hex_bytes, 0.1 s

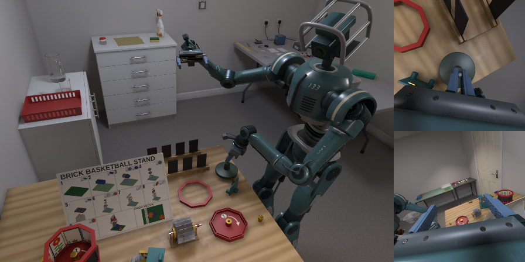R -1 476 1203, 13 7 -99, -99 5 -13, 110. L 191 928 1087, -34 93 15, 34 -3 94, 8. Base. Camera 1789, 2 57 82, 100 -3 0

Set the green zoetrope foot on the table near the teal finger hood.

8008008008008008000007F67FE818800800800FEE800800800
